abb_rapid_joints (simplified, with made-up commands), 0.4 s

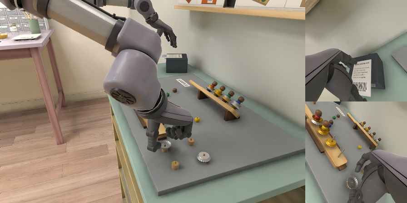R joints -12 49 59 100 -39 -72, 301 -610 37, 0 -1 -100, 95 30 0, 26, tips 16 18 108, 23 74 110, 5 43 74, -11 40 66, -27 37 59. L joints 31 -18 51 155 48 -165, 622 -25 130, 0 0 -100, -100 0 0, 96, tips 15 12 123, 26 -105 124, 5 -106 125, -16 -106 122, -40 -102 103. Torso joints 649. Base. Camera 97 -961 351, 39 81 -45, 90 -44 -2
T_ROB_R: MoveAbsJ [-11.7,49.1,59.3,100.2,-39.0,-72.2], v10, fine, tool0;
T_ROB_R: g_MoveTo 25.7;
T_ROB_R: Set_thumb [15.5,18.1,108.3];
T_ROB_R: Set_index [23.4,74.2,110.2];
T_ROB_R: Set_middle [5.0,43.3,74.2];
T_ROB_R: Set_ring [-11.3,40.2,65.7];
T_ROB_R: Set_little [-27.0,37.5,59.3];
T_ROB_L: MoveAbsJ [30.9,-18.0,51.3,155.5,47.6,-164.9], v10, fine, tool0;
T_ROB_L: g_MoveTo 96.0;
T_ROB_L: Set_thumb [15.0,12.0,123.1];
T_ROB_L: Set_index [25.9,-105.4,124.4];
T_ROB_L: Set_middle [5.0,-106.2,125.3];
T_ROB_L: Set_ring [-16.1,-106.3,121.7];
T_ROB_L: Set_little [-39.7,-102.0,103.2];
Set_torso [649.4];
Set_base [0.0,0.0,0.0];

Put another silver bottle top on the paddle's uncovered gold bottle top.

T_ROB_R: MoveAbsJ [-9.9,48.0,56.7,100.0,-39.7,-74.3], v30, fine, tool0;
T_ROB_R: g_MoveTo 16.8;
T_ROB_R: Set_thumb [15.5,24.1,108.3];
T_ROB_R: Set_index [23.4,68.2,109.2];
T_ROB_R: Set_middle [5.0,43.3,73.7];
T_ROB_R: Set_ring [-11.4,40.2,65.6];
T_ROB_R: Set_little [-27.3,37.5,59.0];
Set_base [0.1,0.1,0.0];
